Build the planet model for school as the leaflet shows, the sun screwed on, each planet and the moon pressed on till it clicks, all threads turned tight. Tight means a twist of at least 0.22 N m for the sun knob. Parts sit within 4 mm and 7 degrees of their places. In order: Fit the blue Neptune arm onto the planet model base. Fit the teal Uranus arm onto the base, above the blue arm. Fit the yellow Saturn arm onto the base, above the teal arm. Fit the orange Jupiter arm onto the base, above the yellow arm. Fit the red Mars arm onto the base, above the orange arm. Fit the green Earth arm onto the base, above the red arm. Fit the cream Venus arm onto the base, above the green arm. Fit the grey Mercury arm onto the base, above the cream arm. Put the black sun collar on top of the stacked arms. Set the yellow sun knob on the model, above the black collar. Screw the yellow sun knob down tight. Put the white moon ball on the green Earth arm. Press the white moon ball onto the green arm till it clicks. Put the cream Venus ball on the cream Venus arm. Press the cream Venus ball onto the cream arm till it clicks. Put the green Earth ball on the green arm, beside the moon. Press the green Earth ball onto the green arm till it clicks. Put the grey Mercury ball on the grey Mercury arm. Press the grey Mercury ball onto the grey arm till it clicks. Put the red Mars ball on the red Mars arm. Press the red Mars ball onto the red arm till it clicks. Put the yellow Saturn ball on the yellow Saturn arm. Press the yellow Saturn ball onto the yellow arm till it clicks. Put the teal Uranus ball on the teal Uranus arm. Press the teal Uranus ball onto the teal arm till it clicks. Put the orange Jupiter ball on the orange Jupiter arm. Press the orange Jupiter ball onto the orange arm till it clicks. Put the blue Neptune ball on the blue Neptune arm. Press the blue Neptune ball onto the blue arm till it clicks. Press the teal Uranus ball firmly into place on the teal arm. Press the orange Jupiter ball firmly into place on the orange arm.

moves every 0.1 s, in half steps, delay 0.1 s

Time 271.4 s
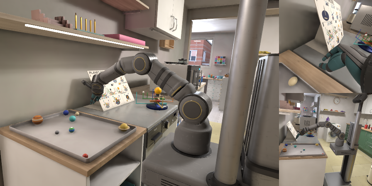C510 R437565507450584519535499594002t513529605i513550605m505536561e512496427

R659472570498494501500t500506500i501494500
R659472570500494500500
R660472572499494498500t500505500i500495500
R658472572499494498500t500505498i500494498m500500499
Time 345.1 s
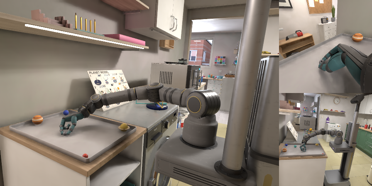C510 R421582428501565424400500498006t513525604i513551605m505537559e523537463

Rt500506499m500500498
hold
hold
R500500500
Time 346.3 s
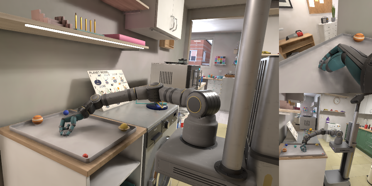C510 R421582426501565424400500499006t513525605i513550605m506537557e523537463

R499500490
R500500492
hold
hold
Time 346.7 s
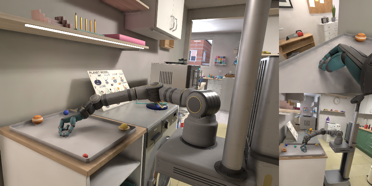C510 R421583424501565424400500498006t513525605i513550605m506537557e523537463

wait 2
R501500498i500496499
R501500496t501505499
R500500494m500500501
R500500492i500496499
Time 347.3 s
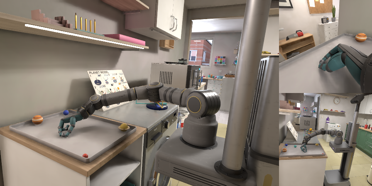C510 R421583424501565424400500499006t513525605i513551605m506537557e523537463

R501500489
R501500489m500500501
R502500491
R500500492
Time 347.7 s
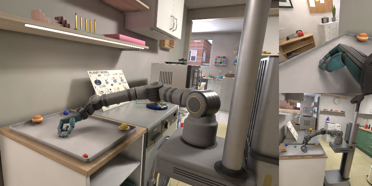C510 R421583422501565424400500498006t513525605i513551606m506537558e523536463

R500500494
Rt500504499
hold
hold
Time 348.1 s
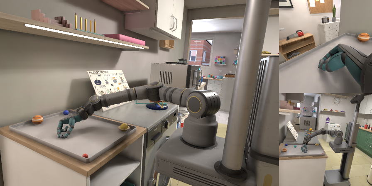C510 R421583421501565424400500498006t513525605i513551606m506537558e523536463

hold
hold
R499500498
hold
hold
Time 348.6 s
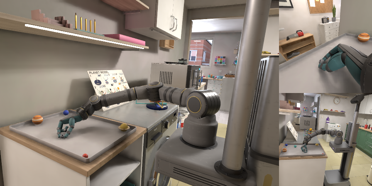C510 R421583421501565424400500498006t513525605i513551606m506537558e523536463

hold
R500496500
R500490500502500499500t500505499
R502484501515500500500
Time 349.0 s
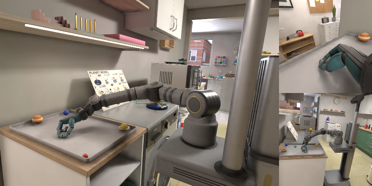C510 R421583421501565424400500498006t513525605i513551606m506537558e523536463

R505478503529500501500
R507478504546498500500i501496499
R509478504558498499500
R511482503568498499500
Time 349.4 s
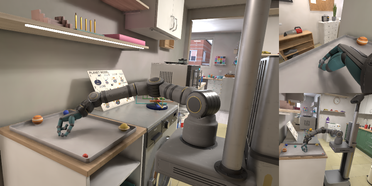C510 R421580422502576435400500498006t513525605i513551606m506537558e523525461

R512482505574500499500
R512484505581500500500e490374414
R512486507585500500500e488380391
R514490505589500501500e486394369
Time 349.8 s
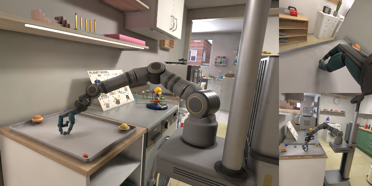C510 R423579423502595470400502498006t513525605i513551606m506537558e521505449

R514492507591500501500
R514494505591500501500
R512494505591500501500
R512500505589500499500
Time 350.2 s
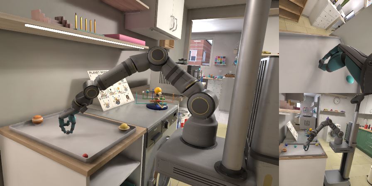C510 R426579425503598518400503499006t513525605i513551606m506537558e519493427

R510504506585500500500
R510508506579502502500
R507512504575500501500
R507516504566500501500
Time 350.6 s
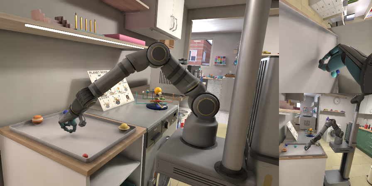C510 R427579428503581559400503500006t513525605i513551606m506537558e516495412

R507518502556500502500
R505516503538500502500
R504512501521500501500
R502510501
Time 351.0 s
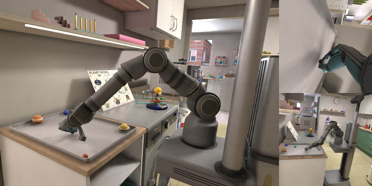C510 R428581429502561579400502501006t513525605i513551606m506537558e512499406

R502508501
R501506502
R501504502
hold
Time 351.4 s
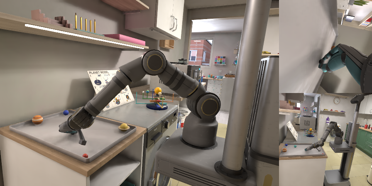C510 R428582429502559581400502501006t513525605i513551606m506537558e512500405

hold
hold
hold
R502502499
R501502498
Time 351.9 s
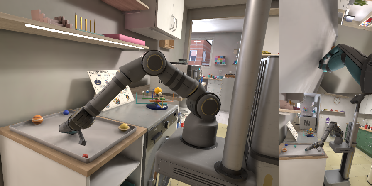C510 R428582429502559581400502501006t512525605i513551606m506537558e512500405

R501502496t502504499i500496499
R500502494
R500502492
R500502492
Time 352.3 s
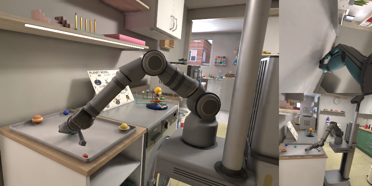C510 R428582428502559581400502501006t512525605i513551606m506537558e512501405

R500500492
R500500492
R502500491
R502500491
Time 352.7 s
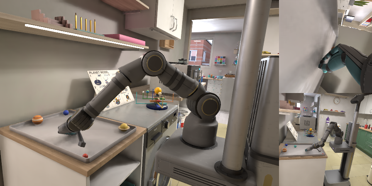C510 R428583426502559581400502501006t513525605i513551606m506537558e512501404

R500500492
R500500494
hold
hold
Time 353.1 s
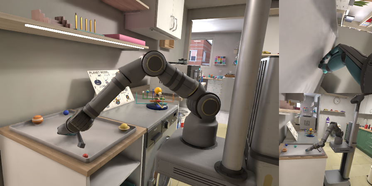C510 R428583425502559581400502501006t513525605i513551606m506537558e511501404

hold
Rt500503499i500497499
Rt500501500i500499500
Rt500499500i500501500
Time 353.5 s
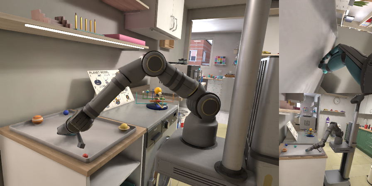C510 R428583425502559581400502501006t513525605i513551606m506537558e511501404

Rt500499500i500501500
Rt500498500i500502500
Rt500497500i499503500
Rt500494500i500507500m500500501
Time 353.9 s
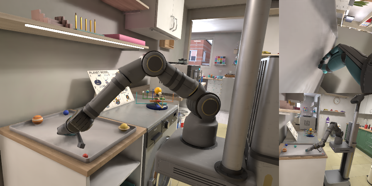C510 R428583425502559581400502501009t513523605i513553606m506537558e511501404

Ri500507500m500500502
Rt500497500
Rm500500502
Rm500500502
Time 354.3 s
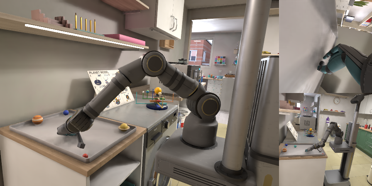C510 R428583425502559581400502501018t513518605i513560606m506537561e511501404

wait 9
R501498504
hold
hold
R503496503
R505494503
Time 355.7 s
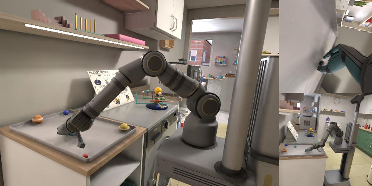C510 R428583425502559581400502501018t513518605i513561606m506537562e512501404

R505486503
R505478503496500501500
R503466503486500502500
R502460508473502501500
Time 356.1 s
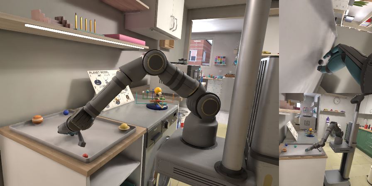C510 R429581425502560580400502501018t513518605i513561606m506537562e513499404

R501454512452502500500
R501454518434504499500
R501458520416504501500
R500462523406504504500e546462604
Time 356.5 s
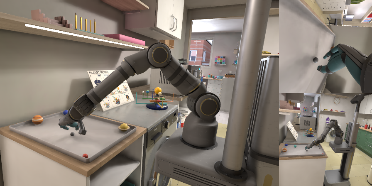C510 R429575426503578562400503502018t513518605i513561606m506537562e519491413

R500468523403504507500
R498472525405504508500
R498480523415504508500
R499490521430504508500
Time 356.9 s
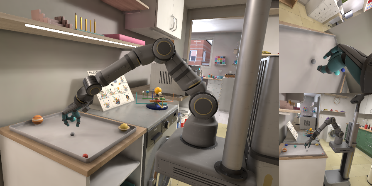C510 R429571428502599516400502503018t513518605i513561606m506537562e525489431

R500500515452502504500
R501506510470502504500
hold
hold
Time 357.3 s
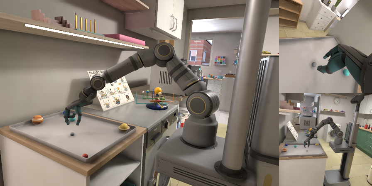C510 R429571429499600490400500504018t513518605i513561606m506537562e527492441

R500502500496500501500
hold
hold
R501500502
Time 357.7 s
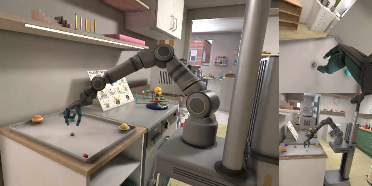C510 R429572429499599488400499505018t513518605i513561606m506537562e527493442

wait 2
R500506500
R501516498
R501530496499500498500
R502540493t500502499i500497499
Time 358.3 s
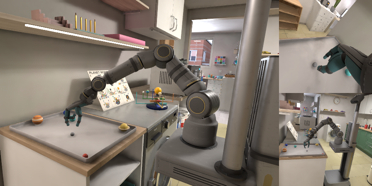C510 R429573429499599488400499505018t513518605i513561606m506537562e526493442

R500546492t500502500
R500544494t500503500i500496500
R501534496t500504500i500496500
R501524498t500505500i500496500
